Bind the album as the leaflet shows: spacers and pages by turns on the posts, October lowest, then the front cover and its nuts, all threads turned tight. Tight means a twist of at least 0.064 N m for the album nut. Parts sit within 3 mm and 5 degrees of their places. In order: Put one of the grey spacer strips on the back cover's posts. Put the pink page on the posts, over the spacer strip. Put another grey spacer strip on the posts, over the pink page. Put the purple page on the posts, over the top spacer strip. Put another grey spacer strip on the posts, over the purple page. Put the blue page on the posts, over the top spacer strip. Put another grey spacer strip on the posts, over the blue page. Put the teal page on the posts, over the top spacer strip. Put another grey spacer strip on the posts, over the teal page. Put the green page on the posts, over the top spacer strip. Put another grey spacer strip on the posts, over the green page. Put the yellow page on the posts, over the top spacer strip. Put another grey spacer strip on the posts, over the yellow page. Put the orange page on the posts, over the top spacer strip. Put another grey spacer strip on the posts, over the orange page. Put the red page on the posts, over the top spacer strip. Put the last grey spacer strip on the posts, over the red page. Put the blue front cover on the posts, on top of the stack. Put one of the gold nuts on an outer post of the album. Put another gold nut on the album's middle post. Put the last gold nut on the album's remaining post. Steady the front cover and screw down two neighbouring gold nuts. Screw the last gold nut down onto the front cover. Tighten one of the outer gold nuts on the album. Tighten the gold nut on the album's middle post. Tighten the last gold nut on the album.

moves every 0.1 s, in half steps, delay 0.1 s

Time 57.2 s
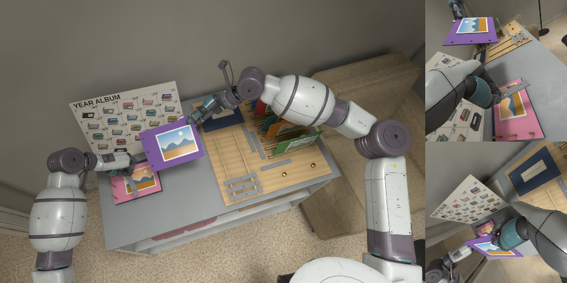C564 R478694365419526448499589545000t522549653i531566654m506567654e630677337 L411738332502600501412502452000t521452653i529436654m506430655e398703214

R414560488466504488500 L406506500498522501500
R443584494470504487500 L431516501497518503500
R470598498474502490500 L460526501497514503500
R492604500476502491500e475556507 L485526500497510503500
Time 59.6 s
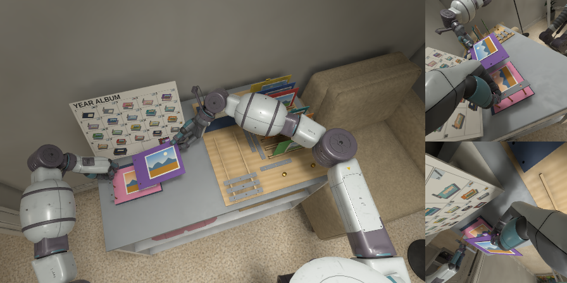C564 R461732363420517442516599506000t522549653i531566654m506567654e603699340 L392748331503600500405503468000t521452653i529436654m506430655e400706225

hold
hold
L500514500
L500530500
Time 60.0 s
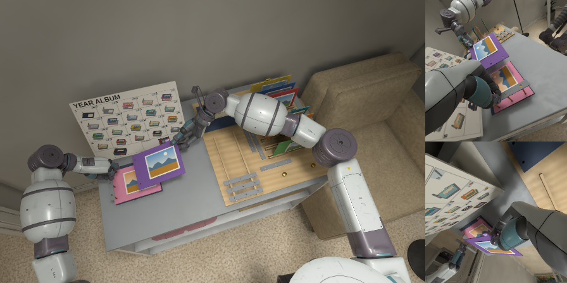C564 R461732363420517442516599506000t522549653i531566654m506567654e603699340 L392748331503600500405503468000t521452653i529436654m506430655e400706225

R500500500 L498540499
L498550501e499506498
Re500494500 L498566501
L496578501
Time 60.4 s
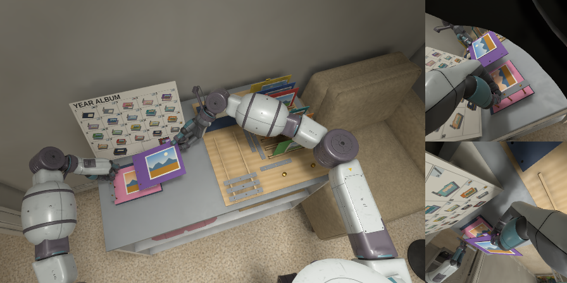C564 R462731362420516442515599507000t522549653i531566654m506567654e603699340 L392750331502600501405503468000t520452653i529436654m506430655e400706225

L495586503
L493592502
R488508511 L491514510499500498500
R488508511
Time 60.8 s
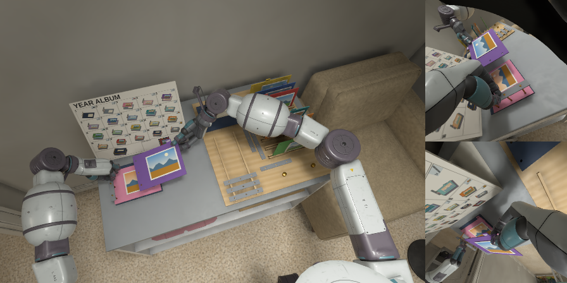C564 R463731361420516442515599507000t522548653i531566654m506567654e603698340 L392750331501600502406502467000t520452653i529436654m506430655e400706224

L494516507
hold
hold
hold
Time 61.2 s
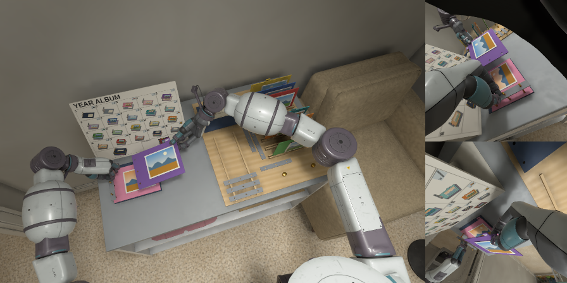C564 R461732363420517442516599506000t522548653i531566654m506567654e603698340 L391752332503600501405503468000t520451653i529436654m506430655e400706225

hold
hold
L500502500
L502504499
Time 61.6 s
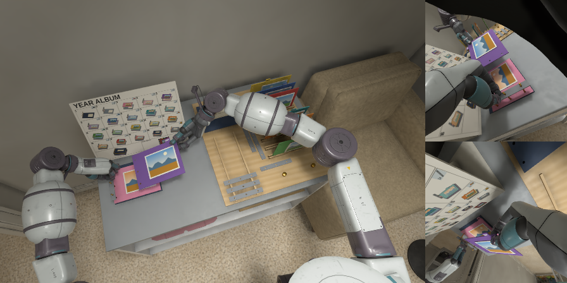C564 R461732363420517442516599506000t522548653i531566654m506567654e603698340 L391752332503600501405503468000t520451653i529436654m506430655e400706224

L500510500
L499514502
L499512502
L500510500e500496500
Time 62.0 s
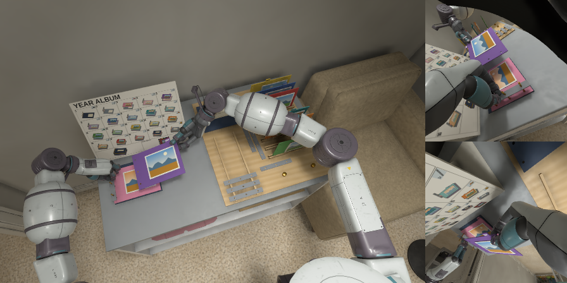C564 R461732363420517442516599506000t522548653i531566654m506567654e603698340 L391754332503600501405503467000t520451653i529436654m506430655e400707224

L501510498
L500512500
L500514500
L499512502
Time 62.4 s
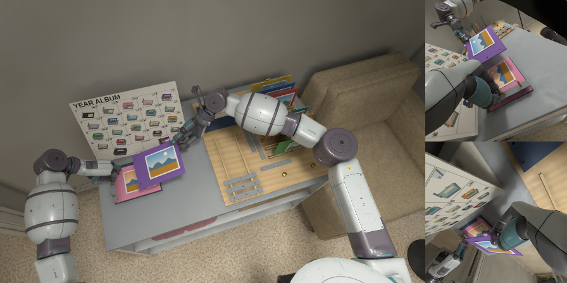C564 R461732363420517442516599506000t522548653i531566654m506567654e603698340 L391756332503600501405503468000t520451653i529436654m506430655e400707224

L500512500
L500512500
L500512500
L500510500
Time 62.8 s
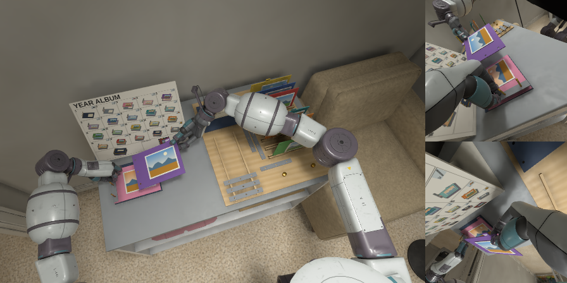C564 R461732363420517442516599506000t522548653i531566654m506567654e603698340 L391759332503600501405503467000t520451653i529436654m506430655e400708224

L500508500
Rt504525490
hold
hold
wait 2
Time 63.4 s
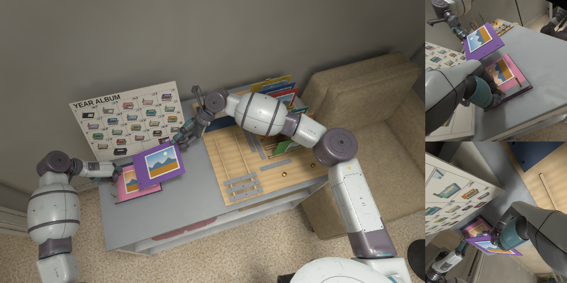C564 R461732363420517442516599506000t522549653i531566654m506567654e603698340 L391760332503600501405503467000t520451653i529436654m506430655e400708224

L500506500498500499500
L498510499497502497500
L498510499
L500504500498500499500
hold
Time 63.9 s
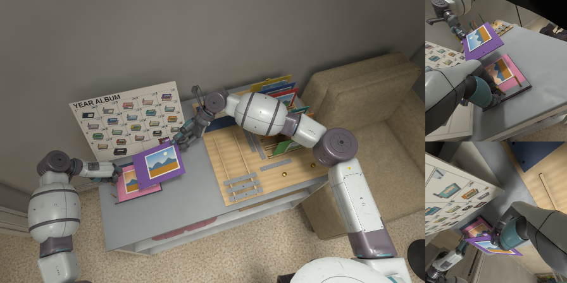C564 R461732363420517442516599506000t522549653i531566654m506567654e603698340 L391762332504600500405504468000t520451653i529436654m506430655e400709226

hold
hold
Lt502494497i500502498m500503498
Lt501501499i501495500m500499499
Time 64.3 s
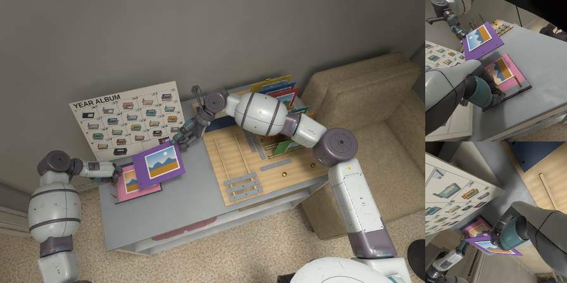C564 R461732363420517442516599506000t522549653i531566654m506567654e603698340 L391762332504600499405503468000t520451653i529436654m506430655e400709226

Lt501506500i501490500m500496499
Lt501507501i501490501m500496500
Li500494501
L500498500
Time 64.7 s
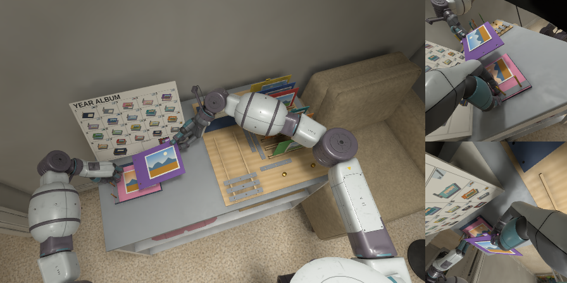C564 R461732363420517442516599506000t522549653i531566654m506567654e603698340 L391762332504600499405503468010t521457653i530426654m506426654e400709226

L500480500
L500458500
L500432500e501476504
R498500499 L497420497499498502500e501470498
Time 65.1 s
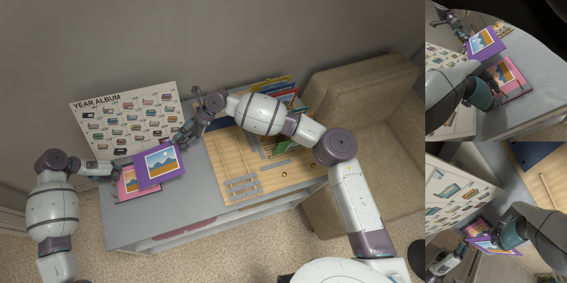C564 R461732363420517442516599506000t522549653i531566654m506567654e603698340 L391756332504600500405504468012t522459653i530425655m506426654e400708226

R481502495498500501500 L485434494499486502500
R458508488495500503500 L474460488500472500500
R429510480493502504500e439512489 L466480488500464500500
R412516473491502504500e422516482 L464492488500462500500
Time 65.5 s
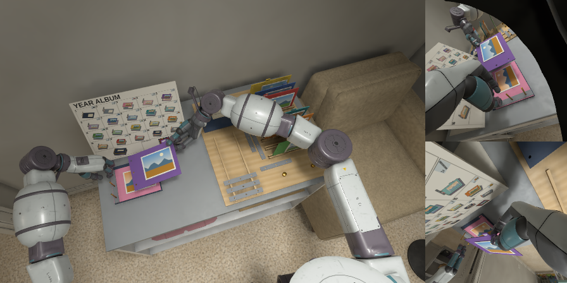C564 R455733361420514442515599504000t522548653i531566654m506567654e599700339 L388744331503600500411503455012t522459653i530425655m506426654e400703223

R406516471491502504500e411522477 L464494488500464500500
R412522475491502504500e412530475 L466496486501464502500
R431526480493502504500e431526478 L466494488501464502500
R454530485495502503500 L466494486501464502500
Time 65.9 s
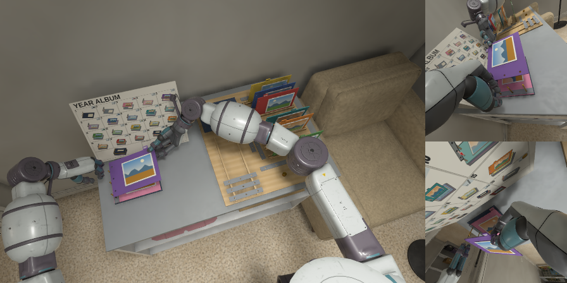C564 R436736356419509441512599498000t522548653i531566654m506567654e581704335 L380743328502600500426502433012t522459653i530425655m506426654e398703214

R479526494 L468492487502464501500
R494520498 L472494488502466501500
R500512500 L477494491499474502500
L481496495499480502500
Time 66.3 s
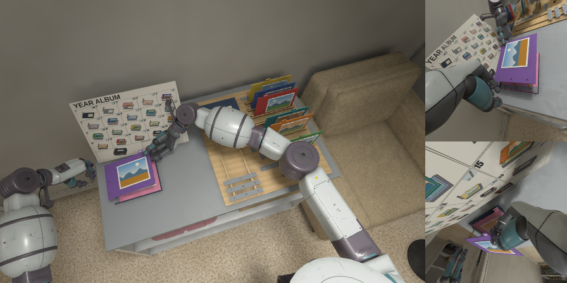C564 R432741354419507442511599496000t522548653i531566654m506567654e574708332 L374741325502600500445501416012t522459653i530425655m506426654e398703206

L487498496502486501500
L493500496502490501500
L497500497
hold
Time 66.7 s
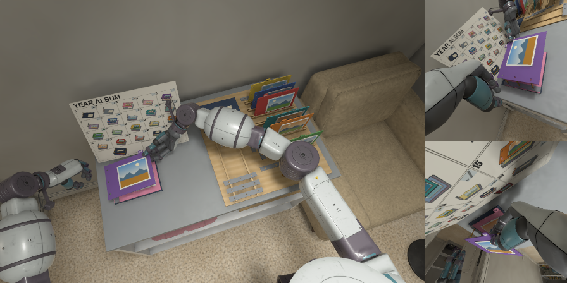C564 R432742354419507442512599496000t522548653i531566654m506567654e575709332 L371741325501600501454501411012t522459653i530425655m506426654e397704202

hold
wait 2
R499506502
R499510504
R499510504
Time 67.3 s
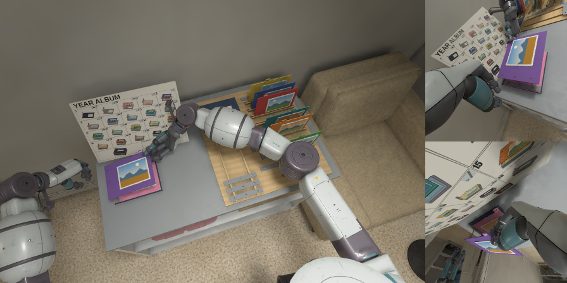C564 R432742355419507442512599496000t522548653i531566654m506567654e574709332 L371741324501600501454501411012t522459653i530425655m506426654e397704202

R499504502
R502504501
R502504501
R502506501
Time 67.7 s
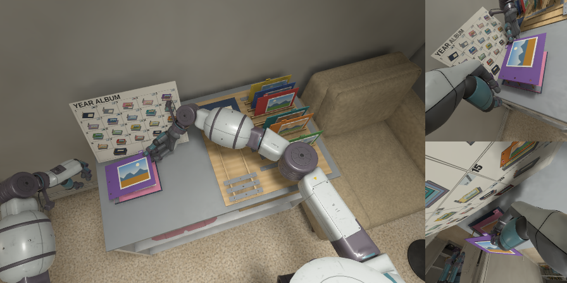C564 R432744355419507442511599496000t522548653i531566654m506567654e574710332 L371741324501600501454501411012t522459653i530425655m506426654e397704202

R500506500
hold
hold
R500500500
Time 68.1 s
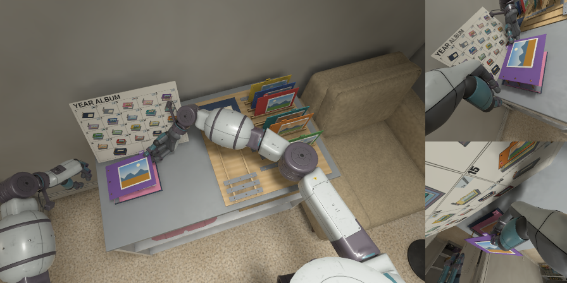C564 R432745355419507442511599496000t522548653i531566654m506567654e574711332 L371741325501600501454501411012t522459653i530425655m506426654e397704202

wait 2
R498508499501500496500
R496518499503500490500
R494522498503500488500
R495520496503500488500
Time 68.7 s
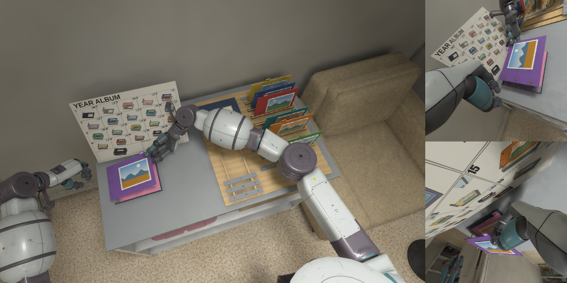C564 R432747355419511442515599497000t522549653i531566654m506567654e572710331 L371741325501600501454501411012t522459653i530425655m506426654e397704202

R497516497503500490500e481502493
R498512499502500492500e487508494
Re490506497
R498502499501500498500
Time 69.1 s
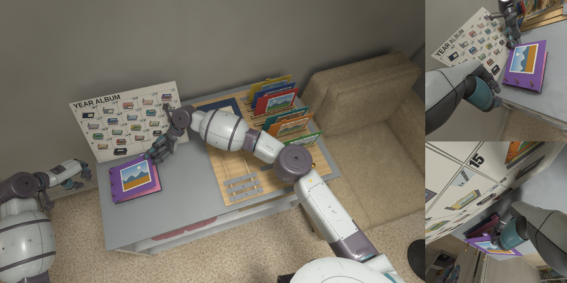C564 R431751355420517442522598499000t522549653i531566654m506567654e569711330 L371741324501600501454501411012t522459653i530425655m506426654e397704202

R500498500
hold
Rt503520492i498488495m501494497
Rt501507498i499496499m500498499
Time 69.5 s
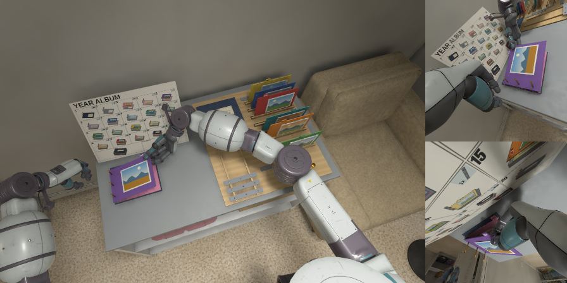C564 R431751355420518443523597500000t522548653i531566654m506567654e568711330 L371741324501600501454501411012t522459653i530425655m506426654e397704202

Rt500499500i501500500m499500500
Ri501500500m500501500
Ri501501500
Rt500500499m500501500
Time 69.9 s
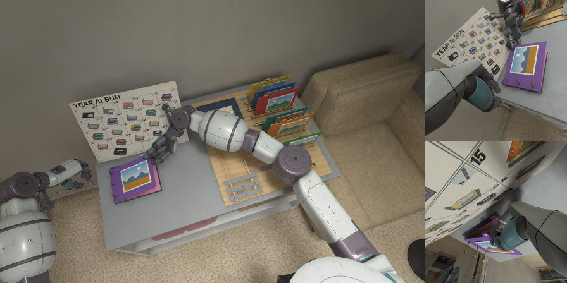C564 R431751355420518443523597500002t522546653i531567655m506569654e568711330 L371741324501600501454501411012t522459653i530425655m506426654e397704202

Rt500498499i500503499m500503499
Rt500495500i500508500m500506500
Rt500495500i499508499
Rt500497500i499504500
L504500501
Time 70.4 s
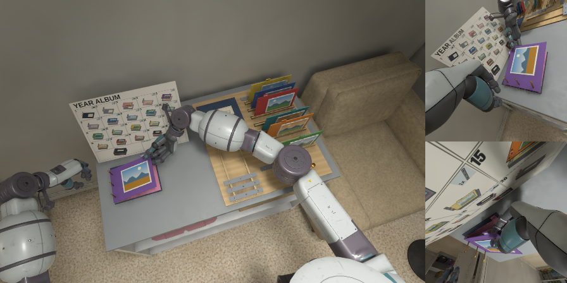C564 R431751355420518442523597500012t522542653i531574654m506575654e568711330 L371741325501600501454501411012t522459653i530425655m506426654e397704202

R501506498505500495500i499499501 L520502502500498500500
R501512496512498489500m500499500 L543504502500494500500
R502516494518498482500t499500501 L568506501500490500500
R507518491521500479500e487476496 L587508502500486500500
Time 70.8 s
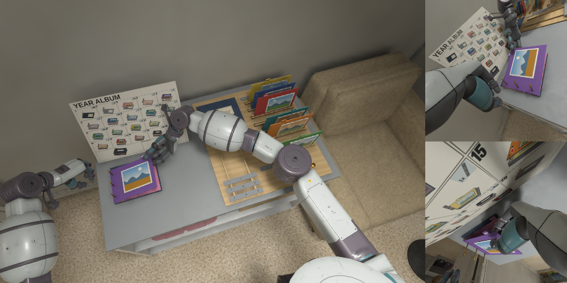C564 R431753355421523443526596504013t522541653i530575655m506576655e568709329 L375742325501600500455501410012t521459653i530425655m506426654e397704200

R519518491521500479500e505484504 L601510504500484500500
R531514494517500484500 L609510506502484501500
R539494495512498493500 L610510507502484501500
R545468494508498500500 L610508507501486498500
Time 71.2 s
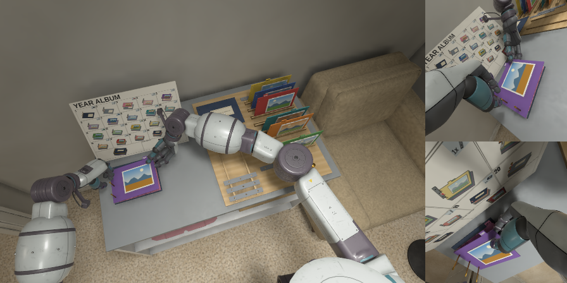C564 R435757353426542447539590517013t521541654i530574655m506575655e569705330 L396744326500600500466500406013t521459653i530425655m506426654e397705193

R546438505513496506500 L611508505501486498500
R548422520518494509500 L609510504501484498500
R563428533520494510500e581450521 L609512504501484498500
R581446544518494511500e600464522 L609510506501484498500
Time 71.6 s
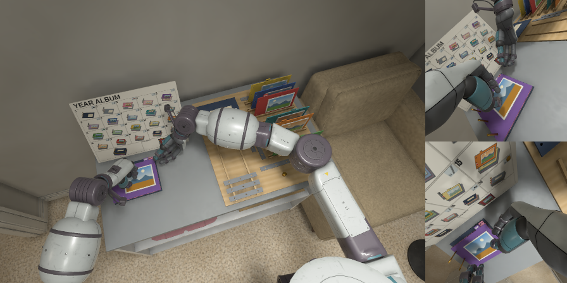C564 R445746355426545450536589527013t521541654i530574655m506575655e583697335 L419746327500600500477500403013t521459653i530425655m506426654e397706192

R591458551518494511500e607476520 L610512507500484500500e497490526
R595466552518494511500e608484516 L610512507500484500500
R595468552518494511500e605486511 L610508507501484498500
R594472550516496511500 L609510504501484498500
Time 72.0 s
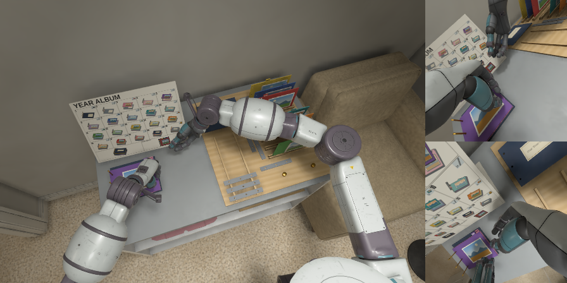C564 R463737365424545453527587541013t521541654i530574655m506575655e605690339 L443748328500600500489500401013t521459653i530425655m506426654e397705197

R594472550516496509500 L609510506500484500500
R595472552518494509500 L609512506500484500500
R595472552518494511500e595500494 L610512507500484500500e507488585
R595474552516494511500e592500491 L611510505500484500500e515482594
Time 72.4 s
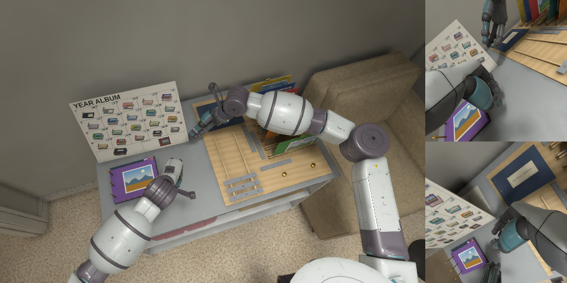C564 R483730375422546457519583553013t521541654i530574655m506575655e626690340 L466750329500600500502500400013t521459653i530425655m506426654e398704211

R595470552518496509500e589504488 L611510505500484500500e520486604
R595470552518496509500e587510485 L610512507501484498500e526490607
R596472550518496511500e584512484 L610512507501486498500e537492617
R595472552516494511500e580514481 L609510504498486499500e546490621
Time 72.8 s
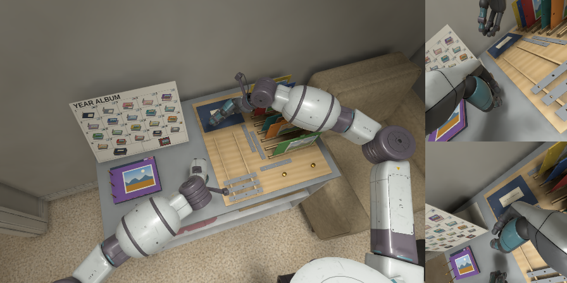C564 R503724386420545460511576564013t521541654i530574655m506575655e646691338 L490753331501600500514500401013t521459653i530425655m506426654e402701232

R595474552516494511500e574516480 L607510504498484499500e556486624
R595472552518496511500e571516479 L600510506500486500500e560488617
R596474550518496509500e567518477 L584508505500488500500e555492597
R596472550518496509500e563520476 L564506502500490500500e546494573
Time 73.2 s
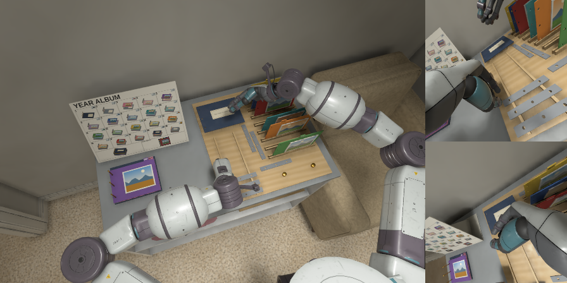C564 R524718398418544462503568573013t521541654i530574655m506575655e662694333 L512755332501600500525500403013t521459653i530425655m506426654e413698257

R594470550518496511500e559520475 L544504500500494500500
R594474550518496511500e555522476 L527504499
R593472552518496511500e545520480 L512500501
R595474552516496509500e538520482
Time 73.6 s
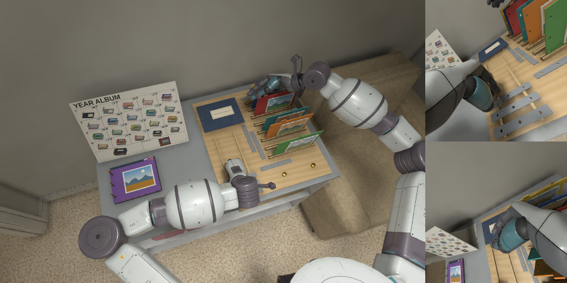C564 R544712408416542465495558582013t521541654i530574655m506575655e674698328 L522756332501600500530500404013t522459653i530425655m506426654e421697269

R596472550516494511500e534520483 L500500500500498500500
R594474550518494511500e529520485
R595474552518496511500e525518486
R595476552518496511500e520518489
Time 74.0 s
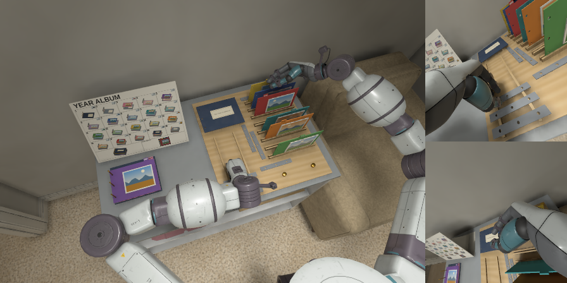C564 R564706419415540467488546588013t521541654i530574655m506575655e682702325 L523756332501600500530500405013t521459653i530425655m506426654e421697270

R595474552518496511500
R595482552518496511500
R595492552520496512500
R594512550523494513500e503530497
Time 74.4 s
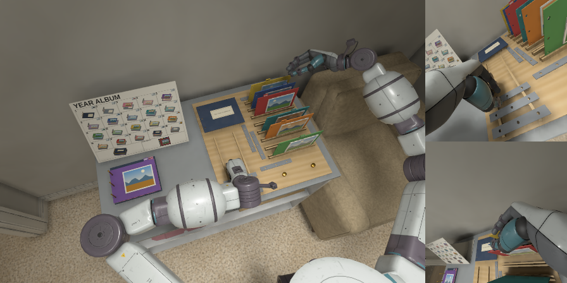C564 R585700430413538469481533593013t521541654i530574655m506575655e685706323 L523756332501600500530500405013t522459653i530425655m506426654e421697270

R580544542525494515500
R562572532525494515500
R534596518521494514500 L499500502
R510600507518494511500
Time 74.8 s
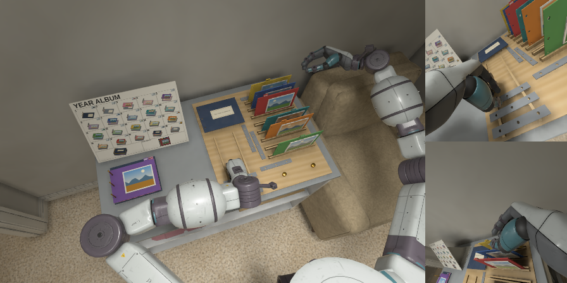C564 R602708439410534472475513596013t521541654i530574655m506575655e685716322 L523756332501600500530500405013t521459653i530425655m506426654e421697270

R498588499512496508500e498560491
R497568497509498507500e500542494
R499544498507498506500e499528496
R498530499
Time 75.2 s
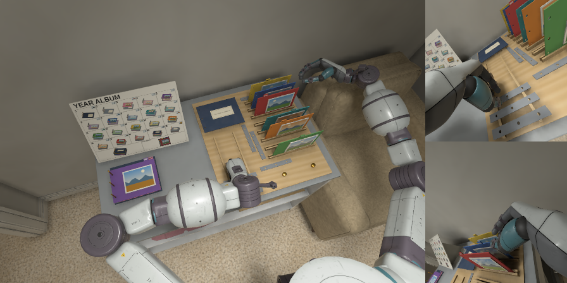C564 R603725441409531472471501596013t521541654i530574655m506575655e685728321 L523756332501600500530500405013t521459653i530425655m506426654e421697270

R500514500502500501500
hold
hold
R498500499
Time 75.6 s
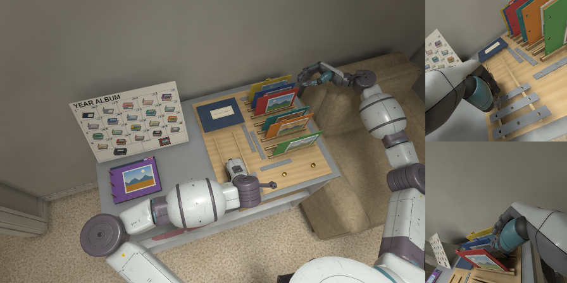C564 R603729440409531473471499596013t521541654i530574655m506575655e685731320 L523756332501600500530500405013t521459653i530425655m506426654e421697270

hold
hold
hold
hold
R485502496 L500510500
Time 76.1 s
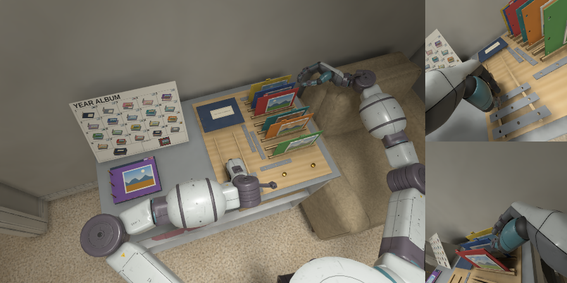C564 R603729440409531473471499596013t521541654i530574655m506575655e685731320 L523756332501600500530500405013t521459653i530425655m506426654e421697270

R467506493 L498520499
R457512490 L498524499
R460512488 L498518501
R468510489 L500514500
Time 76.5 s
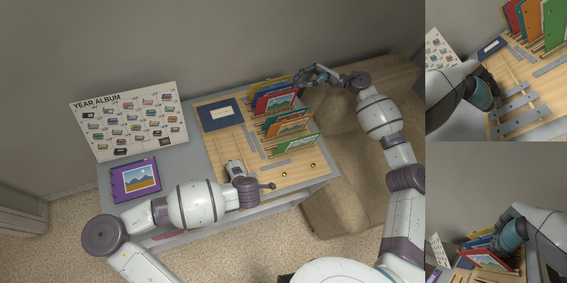C564 R597731439409531472471499596013t521541654i530574655m506575655e684732320 L522759332501600500530500405013t521459653i530425655m506426654e421700270

R479508492 L500512500
R490504497
hold
L500502500
